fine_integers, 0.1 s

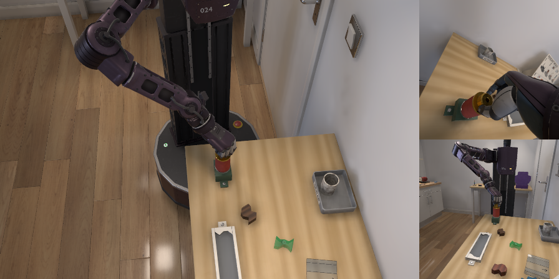R 472 -104 122, 0 0 -100, 69 72 0, 12, tips 14 22 104, 14 57 105, 5 37 59, -8 33 53, -18 33 48. Base. Camera 1114 -356 1146, -55 18 -81, 33 94 -1
47215,-10426,12237,-11647,-29137,52,1217,1357,2201,10431,1364,5681,10493,508,3675,5937,-794,3346,5298,-1766,3275,4821,0,0,0

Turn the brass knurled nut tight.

47238,-10412,12246,-11664,-29126,52,0,1552,4999,9282,1761,3034,9345,506,3673,5745,-797,3373,5158,-1726,3335,4641,7,2,-1
